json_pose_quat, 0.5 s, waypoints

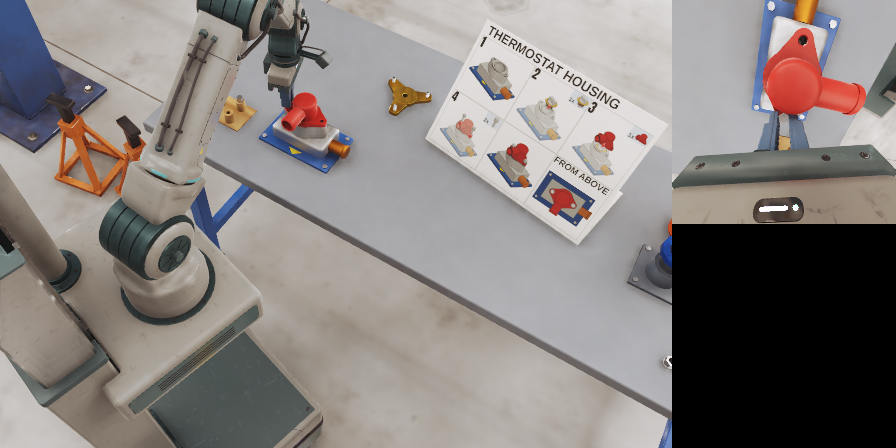R 526 222 112, 0 1 -100, -84 -54 0, 12. Base. Camera -93 -567 1144, 38 38 -84, 73 -68 2
{"arm": {"position": [0.526, 0.222, 0.112], "rotation": [0.003, -0.878, 0.478, 0.003], "gripper": 0.012}, "base": [0.000, 0.000, 0.000]}

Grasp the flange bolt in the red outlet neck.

{"arm": {"position": [0.527, 0.224, 0.112], "rotation": [0.002, -0.646, 0.763, 0.003], "gripper": 0.022}}
